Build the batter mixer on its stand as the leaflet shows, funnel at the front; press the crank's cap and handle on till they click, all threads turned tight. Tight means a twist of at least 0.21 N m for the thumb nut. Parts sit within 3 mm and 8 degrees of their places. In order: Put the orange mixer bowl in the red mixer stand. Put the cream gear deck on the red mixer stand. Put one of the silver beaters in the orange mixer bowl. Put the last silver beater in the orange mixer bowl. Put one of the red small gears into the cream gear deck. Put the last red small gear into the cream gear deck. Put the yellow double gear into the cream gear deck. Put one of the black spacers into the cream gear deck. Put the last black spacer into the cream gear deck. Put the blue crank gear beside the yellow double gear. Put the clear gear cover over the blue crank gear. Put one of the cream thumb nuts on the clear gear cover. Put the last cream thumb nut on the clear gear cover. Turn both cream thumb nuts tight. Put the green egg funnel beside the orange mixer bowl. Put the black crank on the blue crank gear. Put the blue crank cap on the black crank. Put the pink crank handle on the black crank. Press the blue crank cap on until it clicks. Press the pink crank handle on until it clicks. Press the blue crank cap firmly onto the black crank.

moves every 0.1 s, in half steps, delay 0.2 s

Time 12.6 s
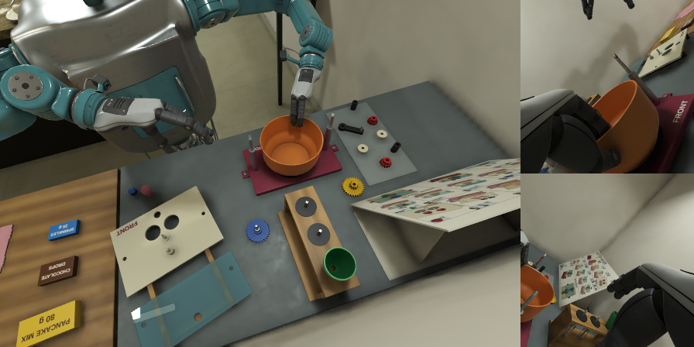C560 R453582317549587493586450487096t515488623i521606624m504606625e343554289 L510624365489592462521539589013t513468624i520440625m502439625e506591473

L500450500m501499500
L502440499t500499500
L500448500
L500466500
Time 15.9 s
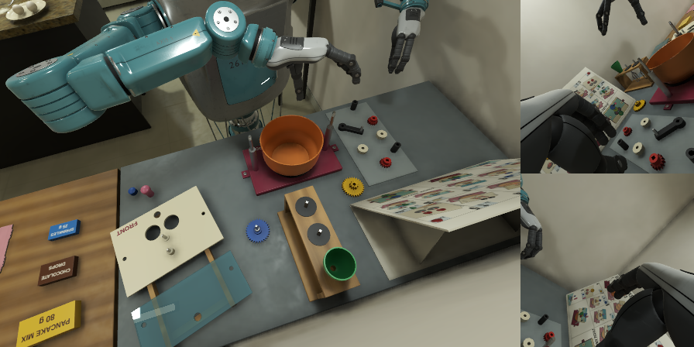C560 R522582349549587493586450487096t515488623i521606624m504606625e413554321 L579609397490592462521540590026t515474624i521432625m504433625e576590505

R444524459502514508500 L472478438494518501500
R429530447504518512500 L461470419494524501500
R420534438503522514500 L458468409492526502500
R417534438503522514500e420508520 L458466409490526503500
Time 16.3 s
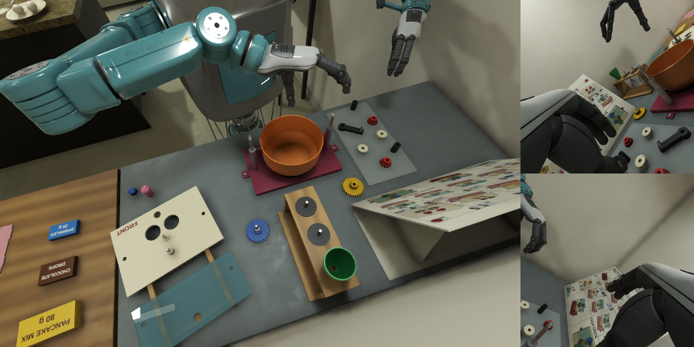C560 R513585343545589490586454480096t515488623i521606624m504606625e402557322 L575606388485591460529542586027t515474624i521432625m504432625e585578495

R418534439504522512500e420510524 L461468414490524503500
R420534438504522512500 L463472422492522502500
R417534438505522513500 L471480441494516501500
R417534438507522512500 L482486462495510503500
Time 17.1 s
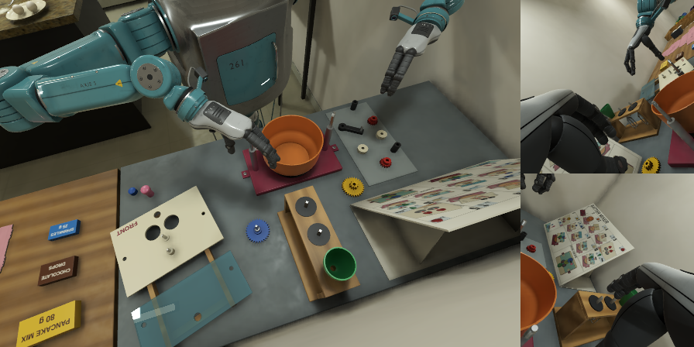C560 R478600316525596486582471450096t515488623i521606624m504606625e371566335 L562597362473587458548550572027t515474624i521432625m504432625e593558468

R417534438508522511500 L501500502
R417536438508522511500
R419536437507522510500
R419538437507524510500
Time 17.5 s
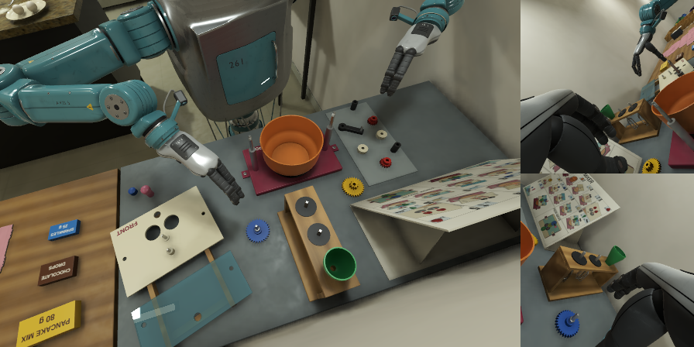C560 R460608303515598488575481436096t515488623i521606624m504606625e363569342 L562597362472586458548550572027t515474624i521432625m504432625e593557468

R420544438510524510500
R426552442512524510500
R437560450510524510500
R450562461509522509500
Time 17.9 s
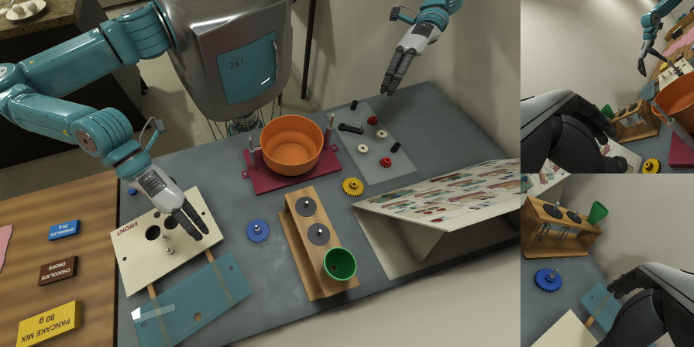C560 R442617290506600493564491424096t515488623i521606624m504606625e359572346 L562597362472586458548550572027t515474624i521432625m504432625e593557468

R472552477507516505500
R488538490504510503500
R496520497501504502500
hold
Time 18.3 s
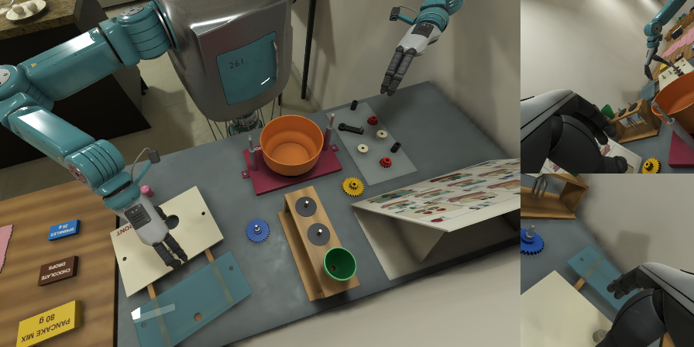C560 R433629283501600500552500415096t515488623i521606624m504606625e360573345 L562597362472586458548550572027t515474624i521432625m504432625e593557468

R502500499
R502500499
hold
hold
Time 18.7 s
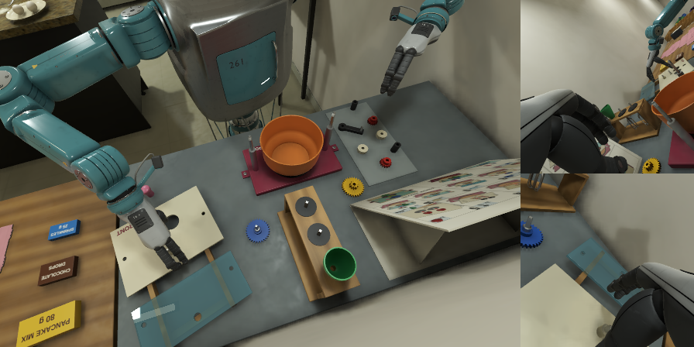C560 R433630283500600500552500415096t515488623i521606624m504606625e360573345 L562597362472586458548550572027t515474624i521432625m504432625e593557468

R502514499
R504528498
R504538495
R503540496
R500534500
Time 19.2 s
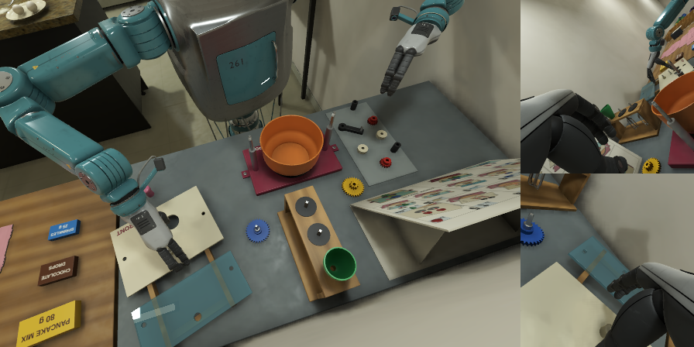C560 R433634283500600500552500415096t515488623i521606624m504606625e361573344 L562597362472587458548550572027t515474624i521432625m504432625e593557468

R499524503
R499512503
R500506500
hold
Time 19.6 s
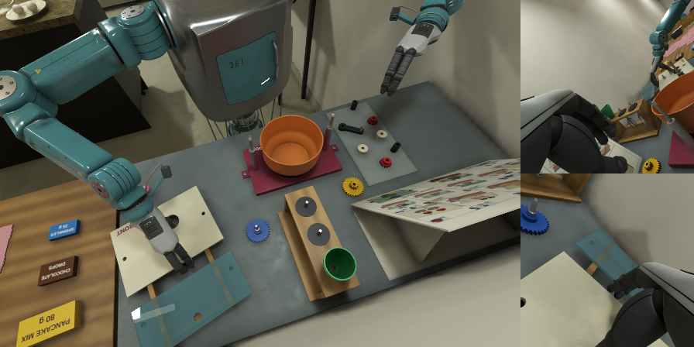C560 R434641283500600500552500415096t515488623i521606624m504606625e362574343 L562597362472587458548550572027t515474624i521432625m504432625e593557468

R500500500
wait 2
Rt500502501i500498501m500497500
Rt500505501i500495501m500495500
Rt500504501m500495500
Rt500506501i500494500m500495500
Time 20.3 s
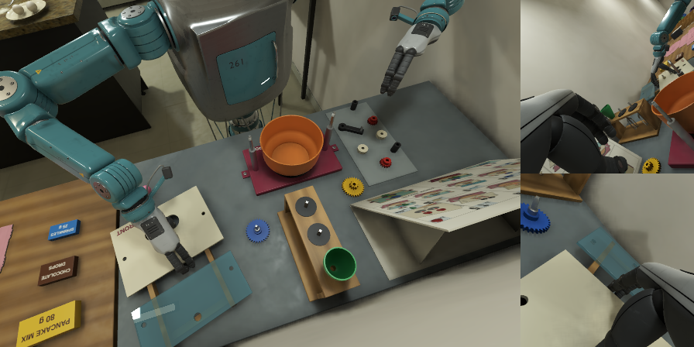C560 R434641283500600500552500415096t515489623i521604625m504605625e362574343 L562597362472586458548550572027t515474624i521432625m504432625e593557468

Rt500506500i500495500m500495500
Rt500501500i500500501m500495500
Ri500501500m500499500
Rt500517502i500487501m500496500
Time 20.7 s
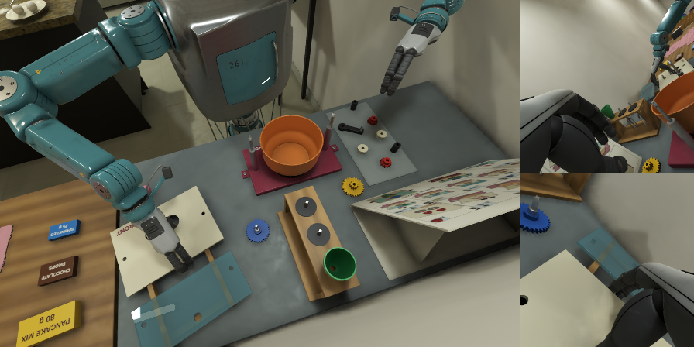C560 R434641283500600500552500415090t515494624i521599625m504599625e362574343 L562597362472587458548550572027t515474624i521432625m504432625e593557468

Rt501534501i499474501m500491500
Rt502547498i499468499m500486500
R500496500
R500480500m500487500
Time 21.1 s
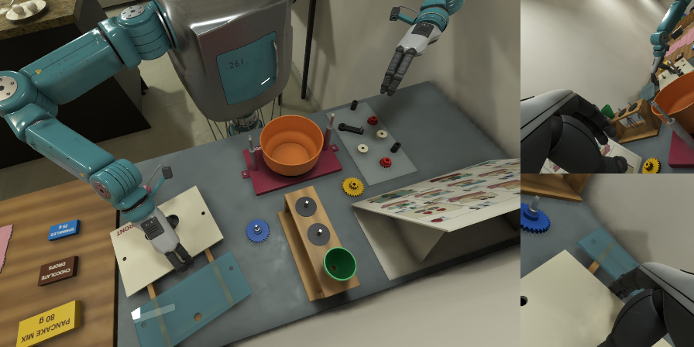C560 R434641283500600500552500415086t515496624i521597626m504597625e362574343 L562597362472586458548550572027t515474624i521432625m504432625e593557468

R500460500
R504432503500502500500
R507410505501506502500
R518398513500508500500
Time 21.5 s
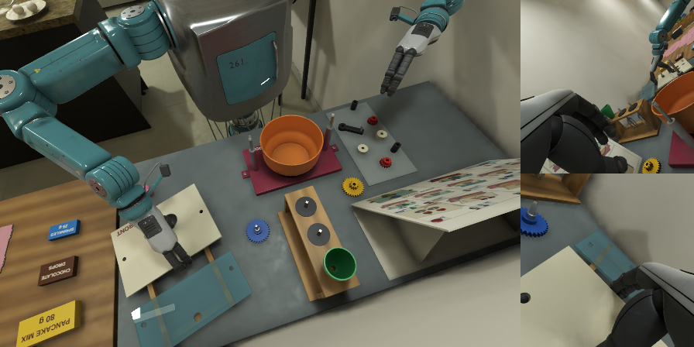C560 R434636283500600500552500415085t515496624i521597625m504596626e361573344 L562597362472587458548550572027t515474624i521432625m504432625e593557468

R529400521500508500500e508476489
R544410531501506502500e518474479
R556420541501506502500e529472469
R566436549501508502500e538472464
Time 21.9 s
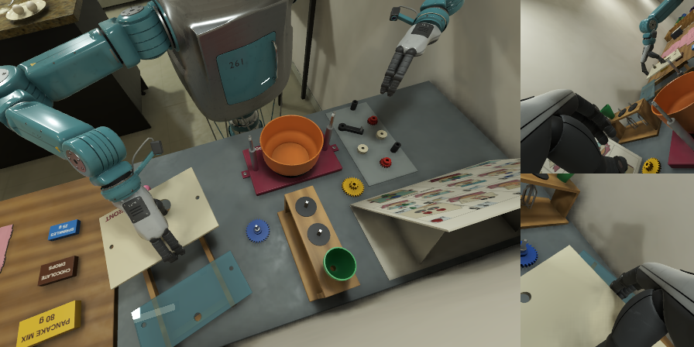C560 R438615286501600500547499412085t515496624i521597625m504596626e363569342 L562596362472586458548550572027t515474624i521432625m504432625e593557468

R575448556500508500500e548466463
R579462560500506500500e558464460
R583472562500506500500e564460459
R585478562503506501500e578458459
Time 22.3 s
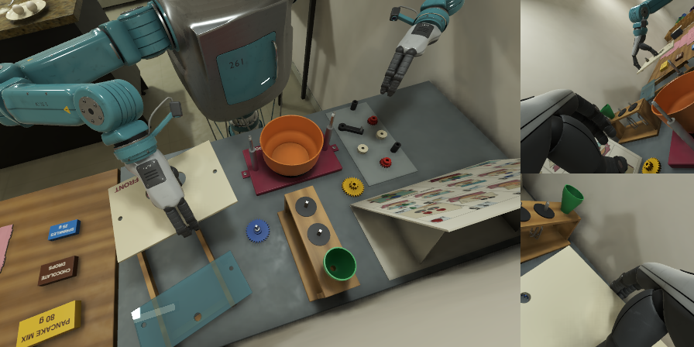C560 R453602297500600500542500409085t515496624i521597625m504596626e372562334 L562597362472587458548550572027t515474624i521432625m504432625e593557468

R585478562503506501500e584456462
R583476562500506500500e591458467
R584476564500506500500e600456474
R586480563502506499500e603458481
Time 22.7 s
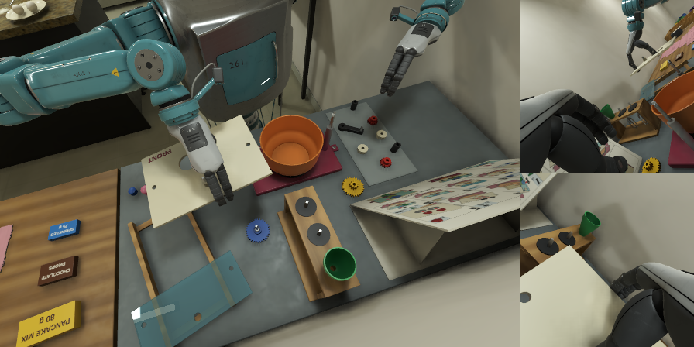C560 R472597312500600500538500407085t515496624i521597625m504596626e390553326 L562596362472587458548550572027t515474624i521432625m504432625e593557468

R585482562502506499500e609458492
R583488562500506500500
R582498561500506500500
R571520553501506502500
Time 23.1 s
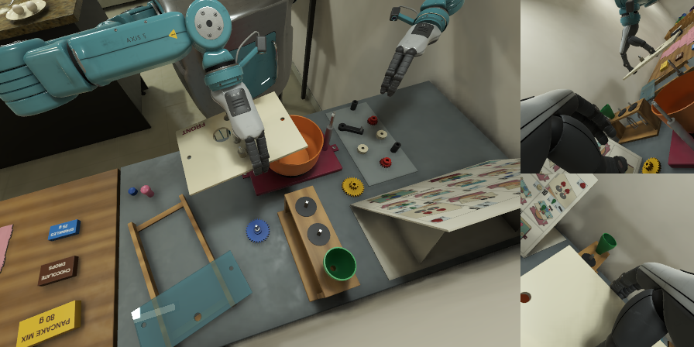C560 R488594323500600500534500406085t515496624i521597625m504596626e412545324 L562597362472587458548550572027t515474624i521432625m504432625e593557468

R553538540500506500500
R527542522502504499500
R508534507502502499500
R500518500
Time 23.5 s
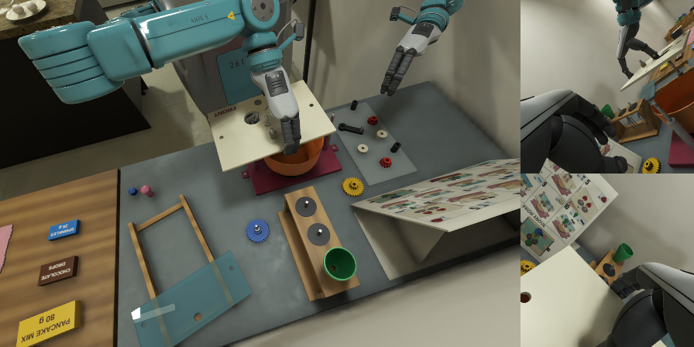C560 R502599334500600500529500404085t515496624i521597625m504596626e429546325 L563597362472587458548550572027t515474624i521432625m504432625e593557468

R500506500
hold
hold
hold
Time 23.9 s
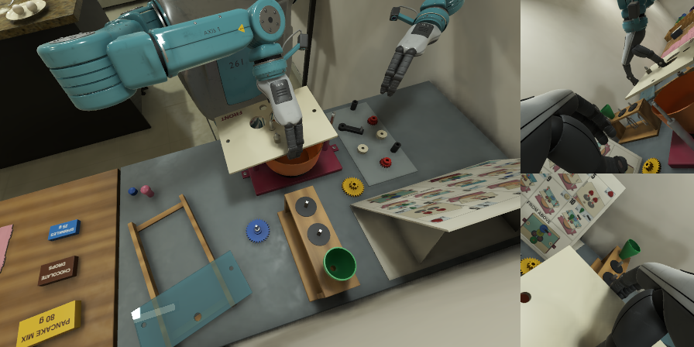C560 R502603334501600500529500404085t515496624i521597625m504596626e430547324 L562597362472586458548550572027t515474624i521432625m504432625e593557468

hold
R516500505500502504500
R535500511499502507500
R548502513500502509500e559492518
R550502514500500509500e559492521
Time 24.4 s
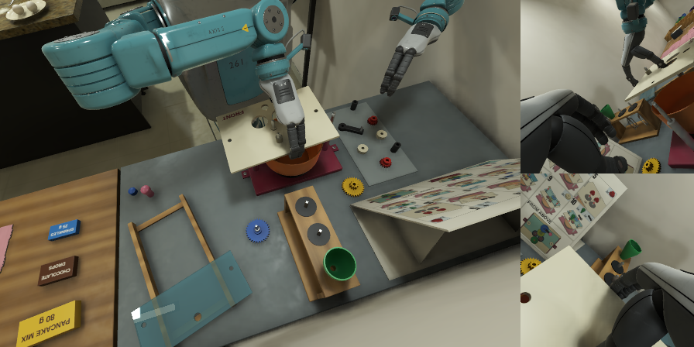C560 R507603335497600500528501404085t515496624i521597625m504596626e434547325 L562597362472587458548550572027t515474624i521432625m504432625e593557468

R545502512500500509500
R534502509
R521506505
R507510501501500502500
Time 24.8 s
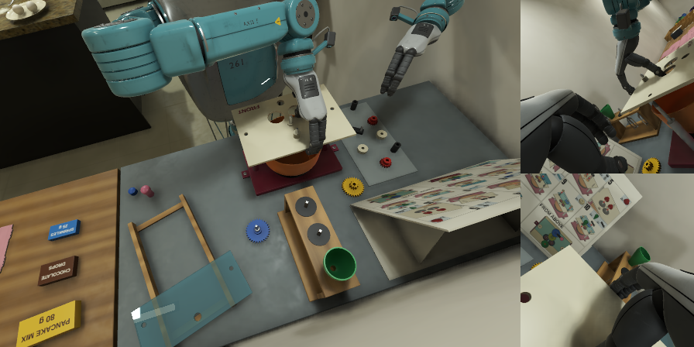C560 R515604337492600500528502404085t515496624i521597625m504596626e446546329 L562597362472587458548550572027t515474624i521432625m504432625e593558468

R500514500
R498512501500500500500
R498512501
hold
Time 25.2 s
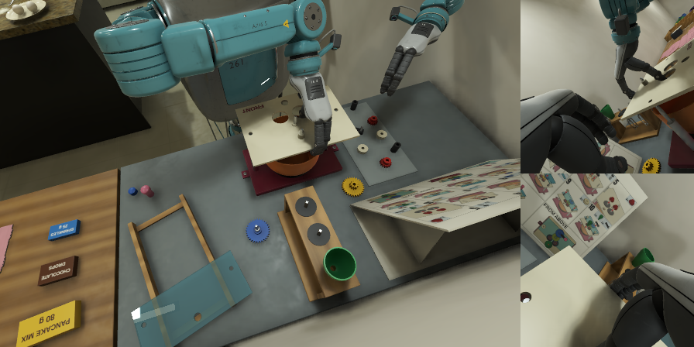C560 R516605337492600500527502404085t515496624i521597625m504596626e447547329 L562596362472586458548550572027t515474624i521432625m504432625e593558468

hold
hold
R497504499
R497496499
R500490500
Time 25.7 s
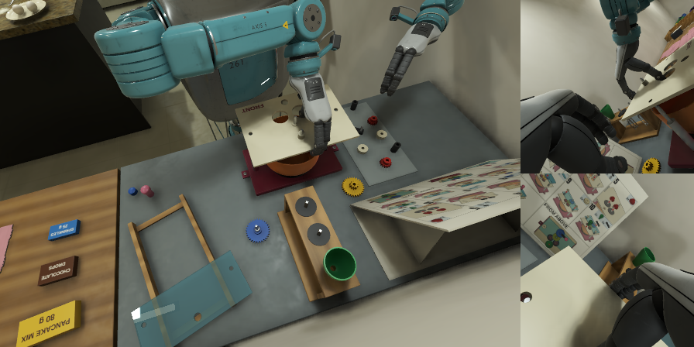C560 R516605337492600501527503404085t515497624i521597625m504596626e447547329 L562597362472586458548550572027t515474624i521432625m504432625e593558468

R500484500
R500482500
R500484500
R500490500
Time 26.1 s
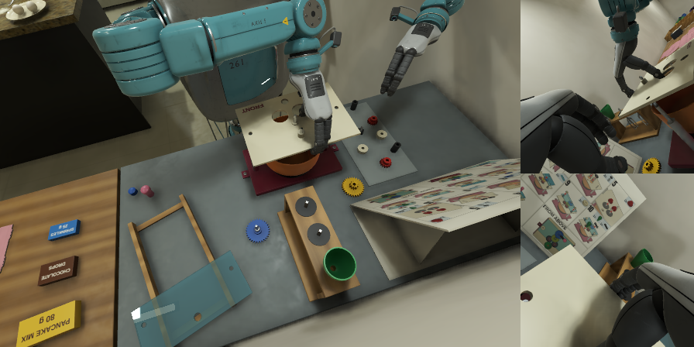C560 R515602337492600500528502404085t515497624i521597625m504596626e446546330 L562597362472586458548550572027t515474624i521432625m504432625e593558468

hold
hold
R498506501499500503500
R498514501497500504500
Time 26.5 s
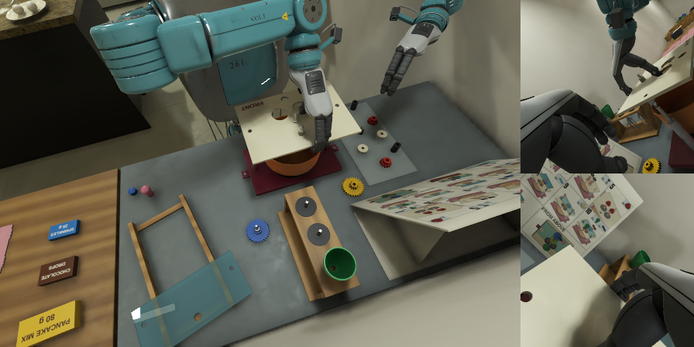C560 R515602337492600500528502404085t515497624i521597625m504596626e446546330 L562597362472586458548550572027t515474624i521432625m504432625e593558468

R498518501t504544497
R500516500
R500514500
R500512500
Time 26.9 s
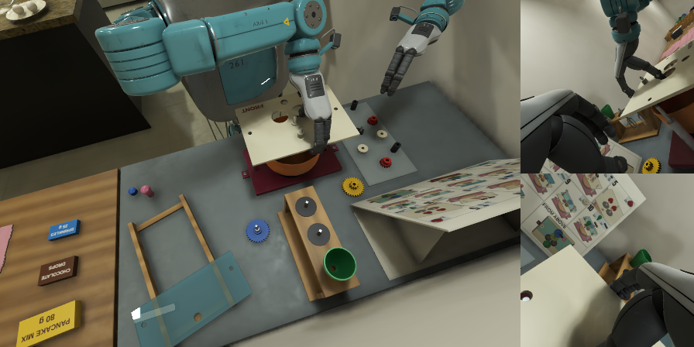C560 R515605337491600499528501404085t516497624i521597625m504596626e447547330 L562597362472586458548550572027t515474624i521432625m504432625e593558468

R500512500
R500512500
hold
hold
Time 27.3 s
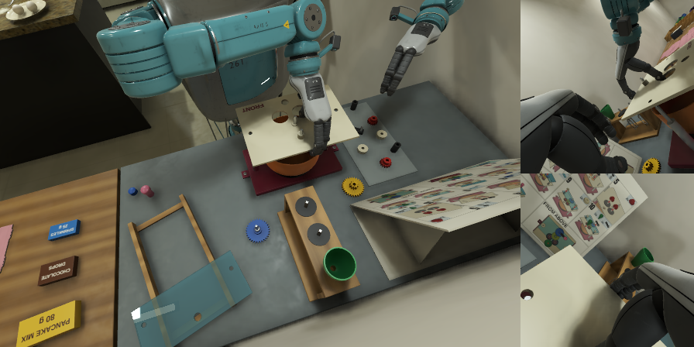C560 R515605337491600499527502404084t516497625i521597625m504596626e447548330 L562597362472586458548550572027t515474624i521432625m504432625e593558468

R499512498
R501514497
R502512499
R503510501
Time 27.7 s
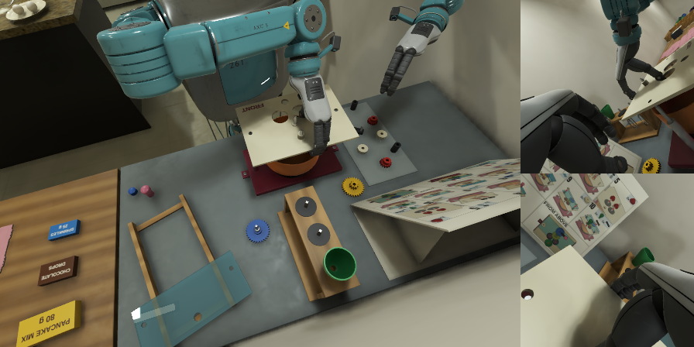C560 R515606337491600500528502404084t516497624i521597625m504596626e447548329 L562597362472586458548550572027t515474624i521432625m504432625e593558468

R502510504
R500510504
R497510504
R495510503
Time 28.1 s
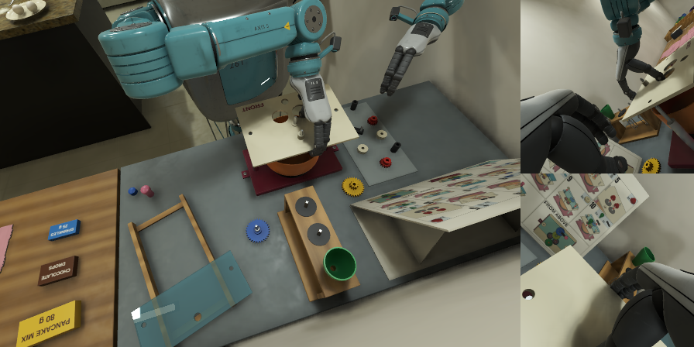C560 R515606338491600500527502404084t515498624i521597625m504596626e448548330 L562597362472587458548550572027t515474624i521432625m504432625e593558468

Re497498499
R496510500t502542497i500469500
R496510497
R498510496
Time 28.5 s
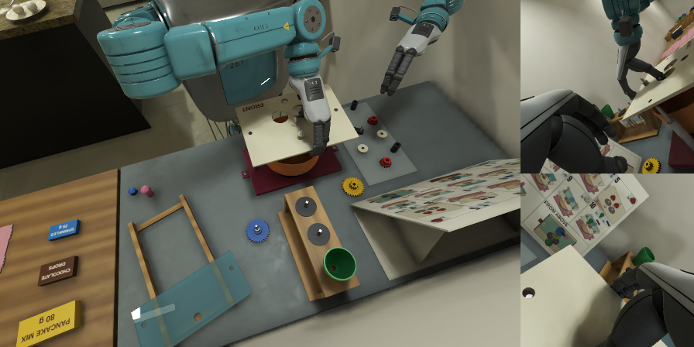C560 R515606338491600500527502404084t516498625i521598625m504596626e447547329 L562597362472586458548550572027t515474624i521432625m504432625e593557468

R501510497
R503510496
R502510499
R498510501
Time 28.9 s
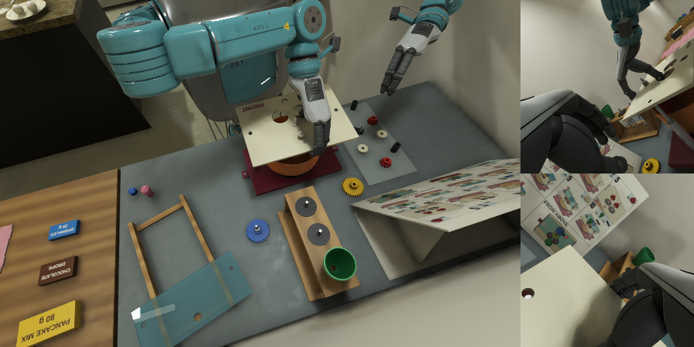C560 R515606337491600500527502404084t515497624i521597625m504596626e447548330 L562596362472586458548550572027t515474624i521432625m504432625e593557468

hold
R498508501
hold
hold
R498510501
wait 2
R498524501
R499538503
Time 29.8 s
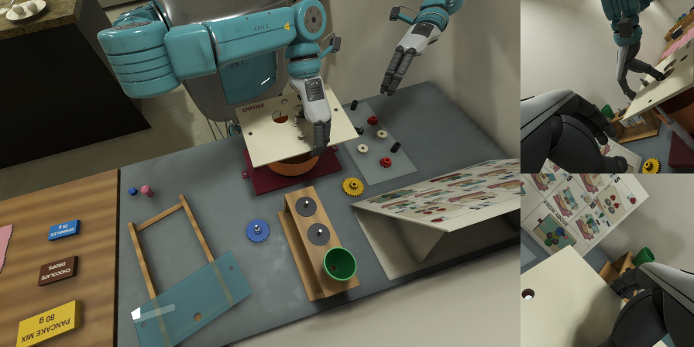C560 R515606337491600500527502404084t515497624i521597625m504596626e447548330 L562596362472586458548550572027t515474624i521432625m504432625e593557468

R501550502
R502554499
R500546500t505538498m499486499e508518498
R501528502t505532498i499467500m499485498e508506502
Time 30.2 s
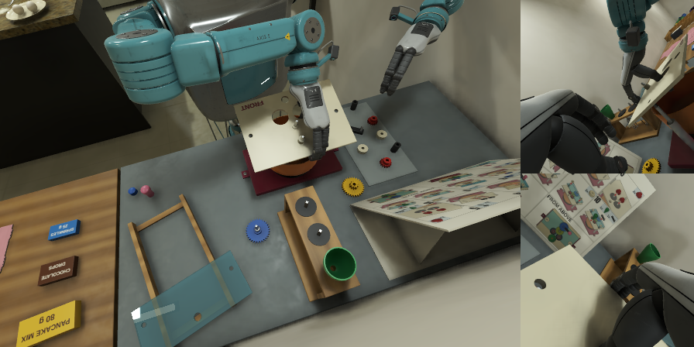C560 R515614338491600500527502404076t514506624i522598625m504596626e449552329 L562597362472587458548550572027t515474624i521432625m504432625e593557468

R501510502
Rt502518499i499467500m500486498
hold
hold
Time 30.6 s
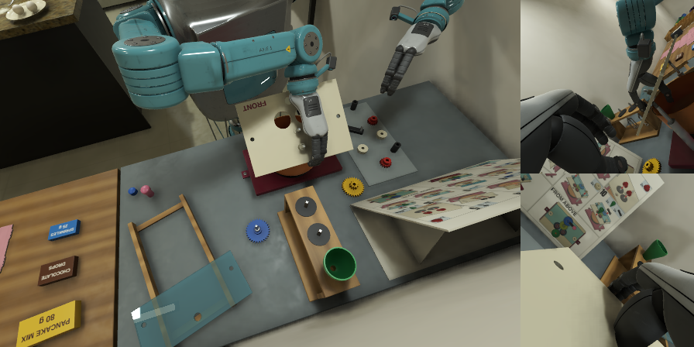C560 R516617337491600499528502404062t517519624i522597625m504595626e449553329 L562596362472586458548550572027t515474624i521432625m504432625e593557468

R499504503t501514499i499475501m500489499
R499500503t500505500i500491501m500496500
Rt500500499i500501500m500501500
Rt500499500
Rt500498500i500500501m500501500
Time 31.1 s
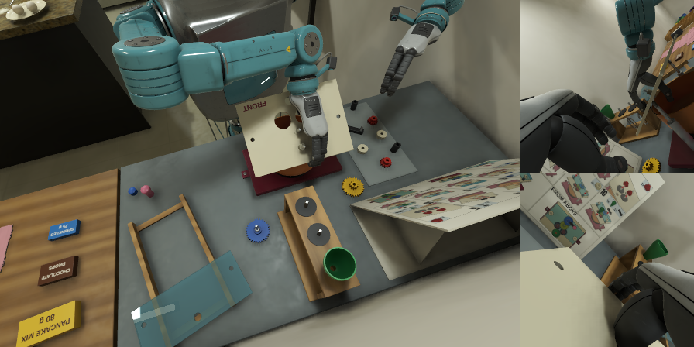C560 R516617337491600500528502404066t516517624i522600625m504597626e449553329 L562597362472587458548550572027t515474624i521432625m504432625e593557468

R500498500t500498501i500500501m500501500
R500486500t500492500i500502500m500505499
R499472498t500478500i500504499m500508499
R499458498501500497500t500469496i500504499m500508499
